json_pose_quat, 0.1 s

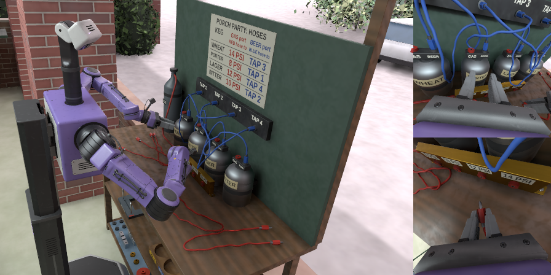R 476 -102 76, 32 41 -86, 53 -82 -20, 18. L 522 124 239, 88 -32 -34, -34 -94 1, 31. Base. Camera -166 -1292 984, 48 75 -45, 86 -50 8
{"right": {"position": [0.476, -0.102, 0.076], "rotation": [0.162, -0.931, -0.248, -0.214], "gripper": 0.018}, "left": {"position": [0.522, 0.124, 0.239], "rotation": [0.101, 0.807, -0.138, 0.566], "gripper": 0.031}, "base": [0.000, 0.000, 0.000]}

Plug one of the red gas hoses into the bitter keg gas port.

{"right": {"position": [0.475, -0.064, 0.062], "rotation": [0.139, -0.963, -0.063, -0.223], "gripper": 0.000}, "left": {"position": [0.524, 0.156, 0.218], "rotation": [0.082, 0.835, -0.035, 0.543]}}
